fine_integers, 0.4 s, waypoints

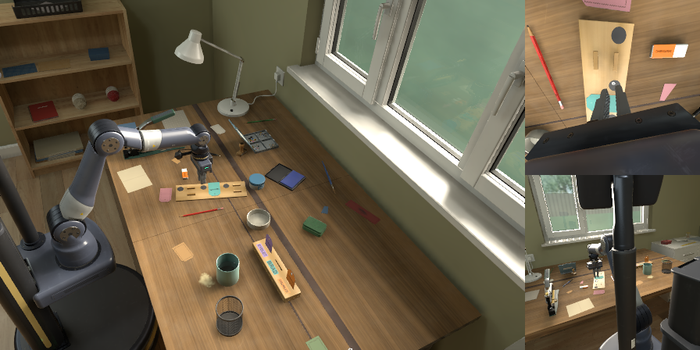R 578 -61 806, -1 0 -100, 15 99 0, 14. Base. Camera -30 -1145 1929, 49 57 -66, 79 -62 5
57844,-6099,80566,-2397,-31257,51,1368,0,0,0

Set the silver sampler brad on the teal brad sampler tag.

58454,-5890,77015,-2252,-31217,188,1368,3,13,4
